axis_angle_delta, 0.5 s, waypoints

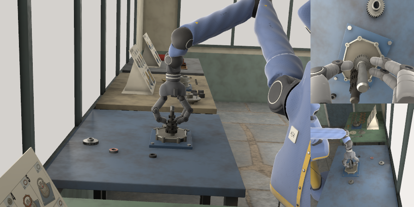R 408 -588 70, -1 0 -100, -100 -3 1, 40, tips 0 -34 159, 15 29 161, -15 29 161. Base. Camera 869 1188 567, -21 -95 -22, -98 21 3

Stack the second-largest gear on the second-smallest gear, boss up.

position: 0.0 0.0 1.2; rotation: -0.16 0.78 -0.60 0.7; gripper: 4.7; thumb: 0.0 -0.2 0.0; index: 0.0 0.5 -0.1; middle: 0.0 0.5 -0.1
base: 0.0 0.0 0.0
